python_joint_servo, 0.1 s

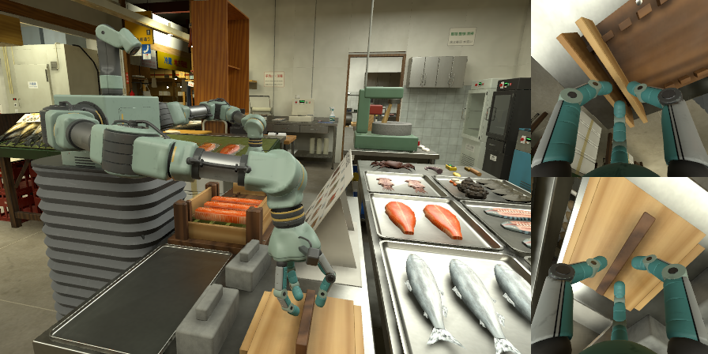R joints 87 33 -96 46 -117 84 -10, 694 -376 66, 22 -6 -97, -98 0 -22, 40, tips 0 -28 147, 24 14 147, -24 14 147. L joints 111 78 -121 117 -119 94 -80, 379 422 79, 0 0 -100, 0 -100 0, 25, tips 0 21 147, 18 -10 146, -18 -10 147. Torso joints 326. Base. Camera 743 -902 427, -23 94 -24, 97 24 1
right.servo_j([1.523, 0.583, -1.682, 0.798, -2.033, 1.466, -0.183])
right.gripper.move(0.040)
right.move_thumb(0.000, -0.028, 0.147)
right.move_index(0.024, 0.014, 0.147)
right.move_middle(-0.024, 0.014, 0.147)
left.servo_j([1.934, 1.353, -2.109, 2.047, -2.083, 1.639, -1.392])
left.gripper.move(0.025)
left.move_thumb(0.000, 0.021, 0.147)
left.move_index(0.018, -0.010, 0.146)
left.move_middle(-0.018, -0.010, 0.147)
torso.move(0.326)
base.move(0.000, 0.000, 0.000)

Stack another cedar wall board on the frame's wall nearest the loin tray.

right.move_index(0.025, 0.014, 0.147)
right.move_middle(-0.025, 0.014, 0.147)
left.servo_j([1.878, 1.346, -2.118, 2.042, -2.096, 1.572, -1.353])
left.move_index(0.017, -0.010, 0.146)
left.move_middle(-0.018, -0.010, 0.146)
